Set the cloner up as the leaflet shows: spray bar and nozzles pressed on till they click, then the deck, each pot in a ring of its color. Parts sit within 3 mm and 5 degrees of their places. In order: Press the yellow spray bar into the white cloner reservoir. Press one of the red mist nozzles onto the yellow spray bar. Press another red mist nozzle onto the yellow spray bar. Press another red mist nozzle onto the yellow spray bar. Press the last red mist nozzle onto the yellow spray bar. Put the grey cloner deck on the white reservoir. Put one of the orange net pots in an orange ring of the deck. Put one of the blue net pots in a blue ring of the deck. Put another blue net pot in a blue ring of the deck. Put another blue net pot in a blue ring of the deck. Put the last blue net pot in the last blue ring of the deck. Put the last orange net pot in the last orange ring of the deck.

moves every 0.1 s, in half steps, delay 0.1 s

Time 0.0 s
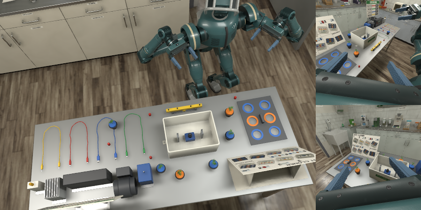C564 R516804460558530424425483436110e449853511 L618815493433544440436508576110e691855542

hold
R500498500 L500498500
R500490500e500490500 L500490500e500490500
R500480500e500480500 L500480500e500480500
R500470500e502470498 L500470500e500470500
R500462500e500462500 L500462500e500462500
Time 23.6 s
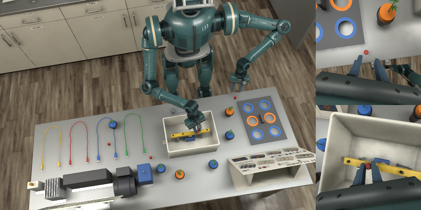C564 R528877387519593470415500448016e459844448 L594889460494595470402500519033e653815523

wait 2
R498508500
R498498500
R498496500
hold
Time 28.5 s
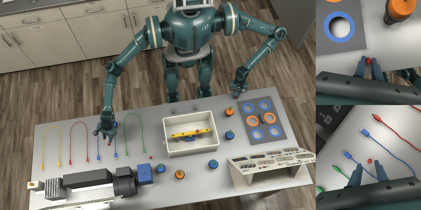C564 R390888380481593468414500551034e406830472 L595904456494595470402500519016e649823520

L481454489500506500500
L461448478500508500500
L444440467500510500500
L434434458500512500500e480524437
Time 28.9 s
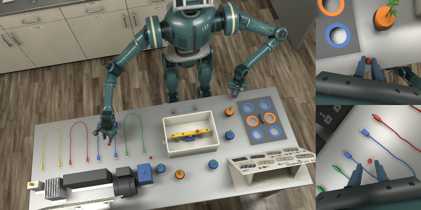C564 R390887380481593468414500551034e406830472 L590894452493595470403500523016e649823518

L428432454500514500500
L429436450500514500500
L429438442500518500500
L431444436500522500500
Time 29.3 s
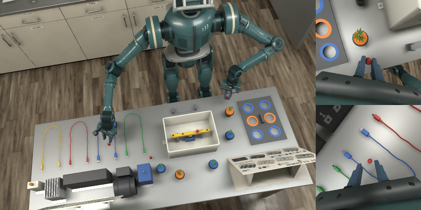C564 R390887380481593468414500551034e406830472 L575880442490595471405500533016e644828503

L434446432500526500500
L434448430500526500500
L434450426498524502500
L436456422498520502500
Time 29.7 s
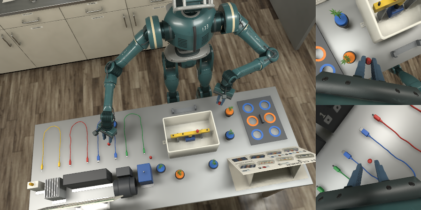C564 R390887380481593468414500551034e406830472 L561869428485595474413500549016e633830484

L441466417500518500500
L443480411500518500500
L451498405498516500500
L459514404498514502500
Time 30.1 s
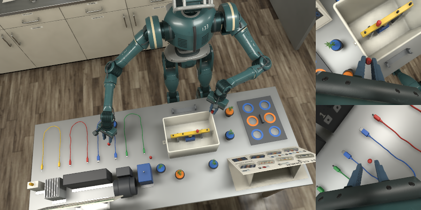C564 R390888380481593468414500551034e406830472 L549863410481595477421499561016e620827468

L469526408498512502500
L476532423498510500500
L487534449498508500500
L495530474498506500500
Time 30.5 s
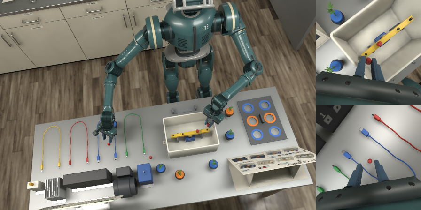C564 R390888380481593468414500551034e406830472 L542868392479595478426499568016e606825459

L503520490
L502508498498500500500
hold
hold
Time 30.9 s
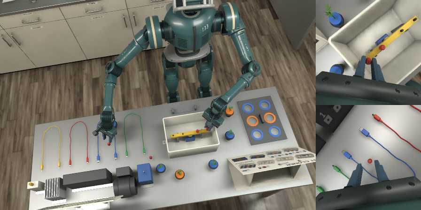C564 R390888380481593468414500551034e406830472 L542871390479595478428500569016e604825459

L500518500
L500536502
L500538502
L500528500
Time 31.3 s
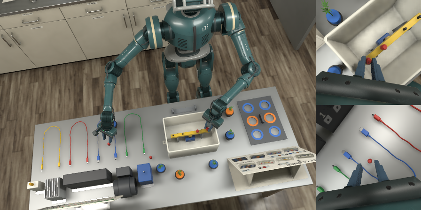C564 R390888380481593468414500551034e406830472 L542876391479595478427500569016e604827459

L502524498
L502530498
L502528498
hold
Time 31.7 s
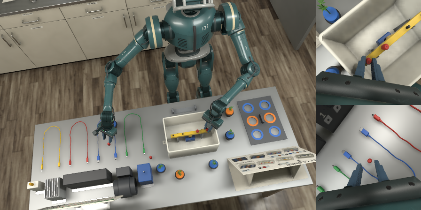C564 R390887380481593468414500551034e406830472 L542878391478595477428500569016e603828460

hold
L502508500
L502500500
L502496500
hold
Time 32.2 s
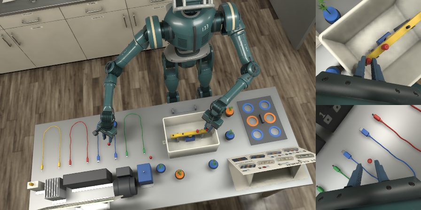C564 R390888380481593468414500551034e406831472 L542878391478595478428500569016e603828460

hold
L502500498500500500514
L502502498500500500511
L500502500
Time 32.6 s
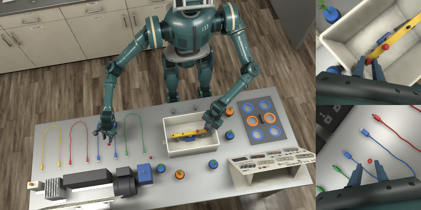C564 R390887380481593468414500551034e406830472 L542878390478595478427500569025e603828460

hold
hold
hold
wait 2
R494522494 L500470500500498500500
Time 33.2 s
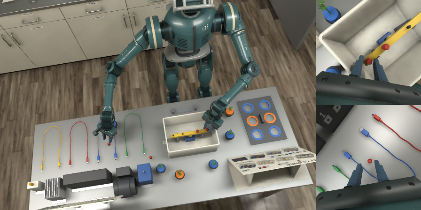C564 R390887380481593468414500551034e406830472 L542879391478595478428500569027e603828460

R491544489500502500500 L504440502500496500500
R490558491 L519418511500492500500
R494558496 L539418526500486500500
R498548500 L564432542500480500500
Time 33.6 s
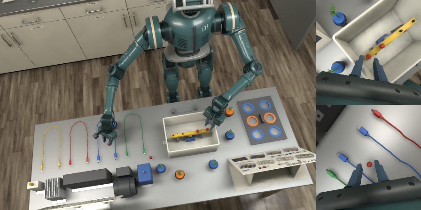C564 R388897378481593468415500552034e409833470 L545866392479595477425500566027e606824459

R500532500500500502466 L581458551500478500505
R500516500 L591480555500478500500
R500506500 L593494555500478500500
L595502555502476500500
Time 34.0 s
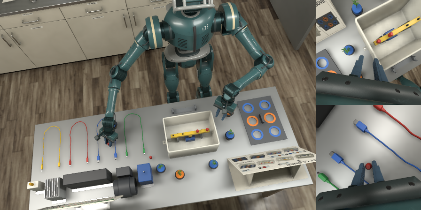C564 R388903378480593468415499552017e412835468 L562858403483595472415501553027e622822467

L597508554502474500500
L597510552500472500500
L597512552500472500500
L597514550500474500500
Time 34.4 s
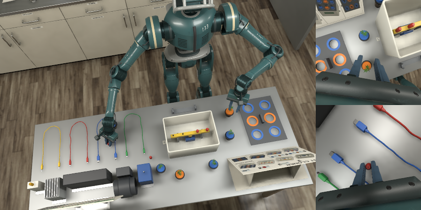C564 R388903378480593468415499552016e412835468 L582859414489595469407500536032e637822483

L597514552500474500500
L595514551500474500500
L597512552500474500500
L595510551500474500500
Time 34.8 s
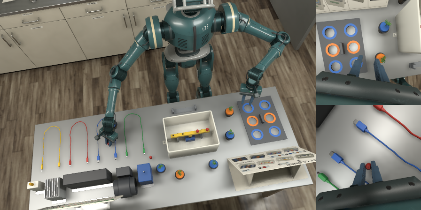C564 R388903378480593468415499552016e412835468 L602862425495594467401500517032e648817501

L595508553500476500500
L593504555500478500500
L589502553500480500500
L574500544500482500500
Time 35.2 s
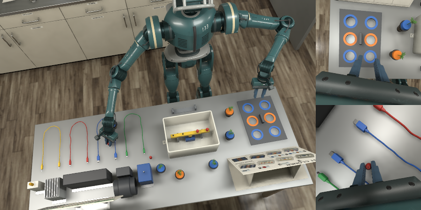C564 R388903378480593468415499552016e412835468 L622863436500594466400500500032e654807520

L554500533500488500500
L529500518500494500500
hold
hold
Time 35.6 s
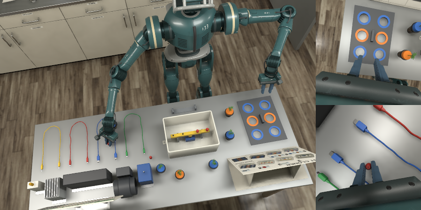C564 R388903378480593468415499552016e412835468 L632863442502594466400500492032e655797530

hold
R502484498
R508468498500498500500 L500500500
R530458496498496500500e489496509
R557458491500494498500e498502508
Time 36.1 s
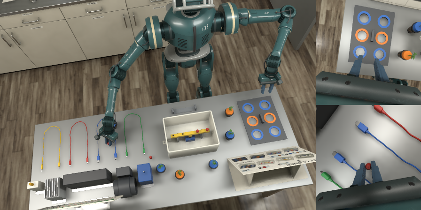C564 R389900378480593468414499551016e411834469 L631863442502594466400500492032e655797530

R581456488500494498500
R593450487500494500500
R599448490500492500500
R601450490500492500500
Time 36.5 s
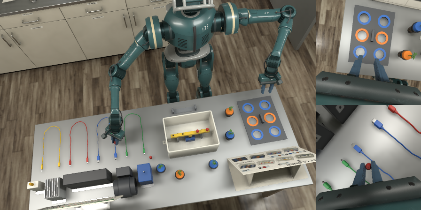C564 R404890376482593467412500548016e410835470 L632863442502594467400500492032e655797530

R603452494500490500500
R602452500502486500500
R602452506500484498500
R602454512500482498500
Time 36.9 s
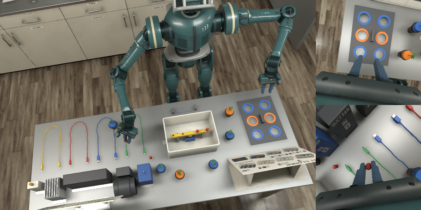C564 R425879375484592466409499541016e413835466 L632863442503594466400500492032e655797530

R601454514500482500500
R604452512502482500500
R604452510502484500500
R602454510500486500500
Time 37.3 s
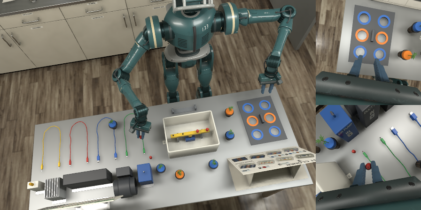C564 R447869378489592464404499529016e417836462 L631863442503594466400500492032e655797530

R604458508500486500500e538494460
R606466508500486498500e537480456
R608482508500486498500e538482458
R606500508500486500500e542488462
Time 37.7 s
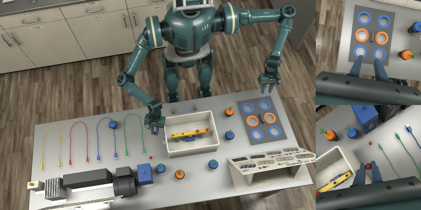C564 R469861380492593463402499519016e425834453 L632863442503594466400500492032e655797530

R596526509500488500500e542496470
R580542506500490500500
R550546505500492498500
R522538503500494498500
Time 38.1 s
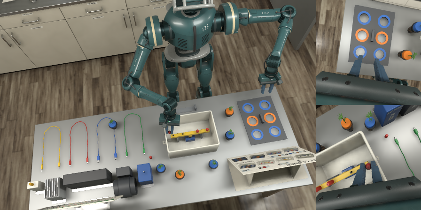C564 R489864381495593462401499510016e434833447 L632863442502594466400500492032e655797530

R506520500
R502508500500498500500
hold
hold
